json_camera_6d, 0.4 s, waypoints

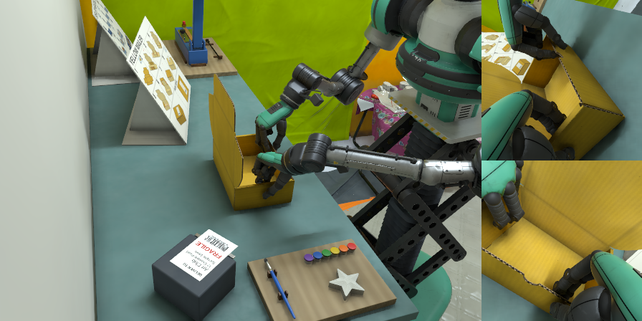R 83 -28 1181, 1 88 48, -96 15 -25, 0, tips 16 39 124, 24 52 125, 8 51 125, -10 43 56, -22 42 51. L 59 73 1044, -42 77 49, 25 61 -75, 13, tips 15 -32 123, 23 -61 124, 6 -60 124, -10 -42 58, -21 -41 52. Base. Camera 689, 4 -83 -56
{"right": {"position": [0.083, -0.028, 1.181], "rotation": [0.295, 0.456, -0.840, -0.955, 0.151, -0.254], "gripper": 0.000, "thumb": [0.016, 0.039, 0.124], "index": [0.024, 0.052, 0.125], "middle": [0.008, 0.051, 0.125], "ring": [-0.010, 0.043, 0.056], "little": [-0.022, 0.042, 0.051]}, "left": {"position": [0.059, 0.073, 1.044], "rotation": [0.872, 0.190, 0.451, 0.254, 0.612, -0.749], "gripper": 0.013, "thumb": [0.015, -0.032, 0.123], "index": [0.023, -0.061, 0.124], "middle": [0.006, -0.060, 0.124], "ring": [-0.010, -0.042, 0.058], "little": [-0.021, -0.041, 0.052]}, "base": [0.000, 0.000, 0.000]}

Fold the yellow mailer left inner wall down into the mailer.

{"right": {"position": [0.083, -0.027, 1.181], "rotation": [0.295, 0.456, -0.840, -0.955, 0.152, -0.253], "gripper": 0.000, "thumb": [0.016, 0.064, 0.112], "index": [0.021, 0.042, 0.121], "middle": [0.004, 0.037, 0.118], "ring": [-0.010, 0.043, 0.055], "little": [-0.022, 0.042, 0.051]}, "left": {"position": [0.062, 0.075, 1.041], "rotation": [0.876, 0.187, 0.445, 0.123, 0.804, -0.582], "gripper": 0.000, "thumb": [0.020, -0.065, 0.107], "index": [0.021, -0.047, 0.119], "middle": [0.005, -0.044, 0.116], "ring": [-0.010, -0.042, 0.058], "little": [-0.021, -0.041, 0.052]}, "base": [0.000, 0.000, 0.000]}
